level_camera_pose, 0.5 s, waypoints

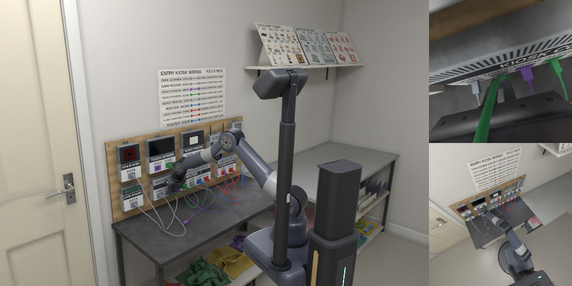R -248 722 1589, -38 84 39, 72 0 69, 15. Base. Camera 820, 0 27 96, 100 0 0
R438680647462584539572500569015 B500500500

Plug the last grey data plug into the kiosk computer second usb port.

R435680650461583540573501569000
